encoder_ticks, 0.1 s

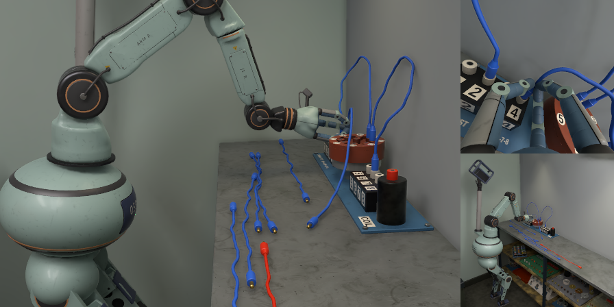R joints -16 41 113 13 -60 79, 651 143 117, 97 8 -22, 10 -99 9, 0, tips 0 -13 146, 4 3 146, -4 4 143. Torso joints 276. Base. Camera 331 -1282 432, 0 97 -25, 100 -1 -5
1870,2519,3335,2194,1362,2945,0,0,-13,146,4,3,146,-4,4,143,276,0,0,2048

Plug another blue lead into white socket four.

1871,2515,3338,2195,1368,2943,0,0,-13,143,6,4,141,-8,5,142,276,0,0,2048
